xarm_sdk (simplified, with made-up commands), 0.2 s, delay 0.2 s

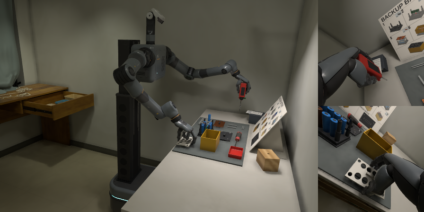R 400 -283 30, 2 3 -100, 100 -7 1, 68, tips 17 3 124, 27 87 125, 6 88 124, -14 42 56. L 694 284 244, 1 2 -100, -99 -16 -2, 36, tips 13 -21 123, 26 -72 125, 6 -74 125, -14 -67 121. Base. Camera 654 -1564 613, -31 91 -28, 94 33 3
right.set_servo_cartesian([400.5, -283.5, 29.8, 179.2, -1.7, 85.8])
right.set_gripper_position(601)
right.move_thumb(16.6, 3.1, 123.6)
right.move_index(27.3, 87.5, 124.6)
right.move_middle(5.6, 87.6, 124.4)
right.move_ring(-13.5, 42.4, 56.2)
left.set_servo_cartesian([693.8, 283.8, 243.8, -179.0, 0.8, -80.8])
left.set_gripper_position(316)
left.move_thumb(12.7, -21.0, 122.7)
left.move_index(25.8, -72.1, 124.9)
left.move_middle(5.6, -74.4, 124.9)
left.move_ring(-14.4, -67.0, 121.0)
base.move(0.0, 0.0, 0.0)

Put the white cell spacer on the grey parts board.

right.set_servo_cartesian([400.6, -283.5, 24.7, 179.2, -1.7, 85.9])
right.set_gripper_position(472)
right.move_thumb(20.4, 33.1, 120.7)
right.move_index(26.4, 71.3, 123.6)
right.move_middle(5.6, 72.4, 121.9)
right.move_ring(-13.5, 43.2, 56.3)
left.set_servo_cartesian([693.1, 284.1, 245.0, -179.0, 0.8, -80.8])
left.set_gripper_position(185)
left.move_thumb(18.7, -53.1, 112.6)
left.move_index(23.9, -52.5, 119.6)
left.move_middle(5.6, -61.8, 121.2)
left.move_ring(-14.6, -66.8, 121.0)
